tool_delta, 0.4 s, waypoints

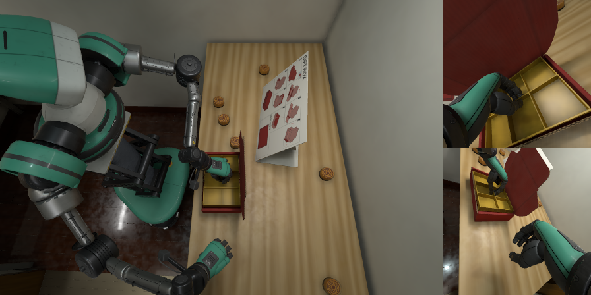R -52 828 -17, 1 100 0, 67 0 74, 20, tips 15 29 124, 21 64 125, 4 64 125, -13 65 122, -27 67 109. L -28 915 252, 0 99 -11, -100 0 -1, 0, tips 15 -41 124, 24 -54 125, 6 -54 125, -10 -43 55, -22 -42 51. Base. Camera 1758, -3 92 40, 100 3 0

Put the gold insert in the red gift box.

R500500500500500500501t500499500i500500500m500500500r500500500l500500500 L493497535500487500501t501488495i498506497m500506497r500500500l501501501 B500500500
